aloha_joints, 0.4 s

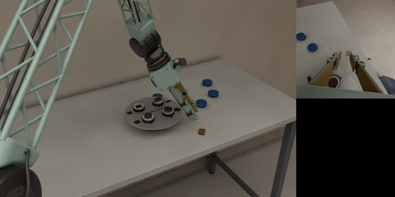R joints 11 48 106 -63 33 -47, 786 -316 91, 4 -51 -86, -100 -5 -1, 38. Torso joints 221. Base. Camera -280 -337 787, 85 15 -51, 15 -99 -4
[0.194, 0.842, 1.856, -1.101, 0.580, -0.828, 0.22, 0.221, 0.000, 0.000, 0.000]

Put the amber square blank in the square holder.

[0.240, 0.909, 1.759, -0.934, 0.670, -0.823, 0.22, 0.221, 0.000, 0.000, 0.000]
